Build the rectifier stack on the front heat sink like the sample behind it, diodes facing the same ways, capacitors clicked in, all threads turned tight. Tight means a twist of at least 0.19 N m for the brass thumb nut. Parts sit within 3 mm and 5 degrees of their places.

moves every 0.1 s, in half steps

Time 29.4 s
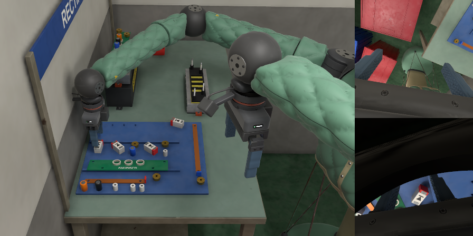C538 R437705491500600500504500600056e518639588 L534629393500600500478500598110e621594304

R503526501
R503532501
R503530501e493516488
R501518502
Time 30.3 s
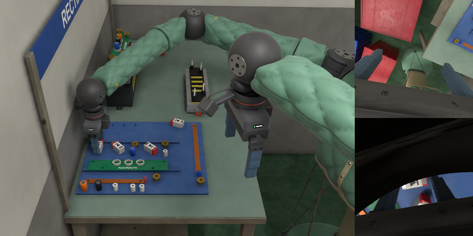C538 R436713491500600500504500600056e518642588 L534629393500600500478500598110e621594304

R503496501500500500460
R503496501500500500460
R503498501500500500490
R503496501500500500490
R503496501500500500490
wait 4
R500490500
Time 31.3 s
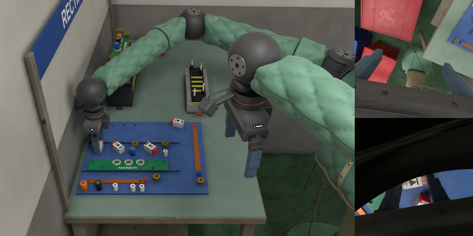C538 R437713491500600500504500600045e518642588 L534629393500600500478500598110e621594304

R503478501
R506454504500502500500
R512430508500506500500
R528414523500516500500
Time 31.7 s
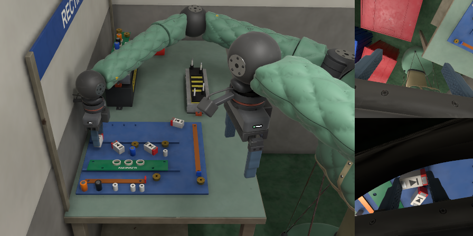C538 R437704492500600500506500600045e519638589 L534629393500600500478500598110e621594304

R548410542500526500500e525464538
R568418560500534500500e541464562
R584426575499542498500
R593452582499546498500
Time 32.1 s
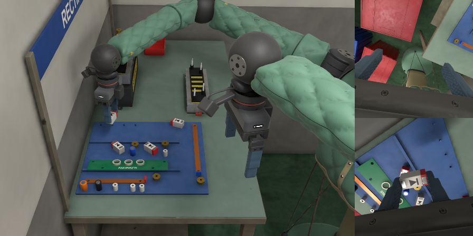C538 R448689501499600500526500597045e529630604 L534629393500600500478500598110e621594304

R596476583501546497500
R596492583501546497500e564508585
R597496585499546498500e571510584
R595498581500544500500e570516578
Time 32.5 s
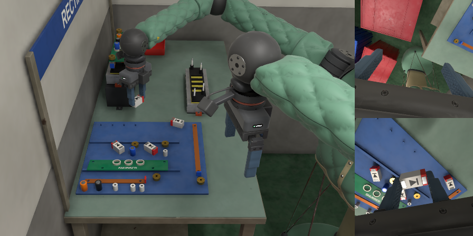C538 R470684521500600499560501580045e545631624 L534629393500600500478500598110e621594304

R595500581502546499500e574522577
R596500583501546497500e580526576
R595498581499546498500e582530569
R595498581499546498500
